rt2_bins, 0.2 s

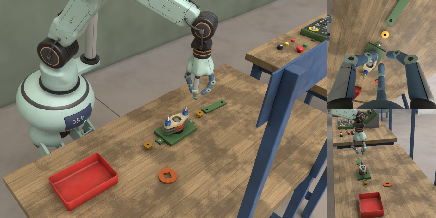R 497 182 137, 1 1 -100, 99 -14 1, 28, tips 0 -22 146, 19 11 146, -20 11 146. Base. Camera 971 -649 791, -47 63 -61, 78 62 5

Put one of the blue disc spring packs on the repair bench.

0 122 90 127 128 128 128 207 128 128 129 128 127 129 128 128 129 128 128 128
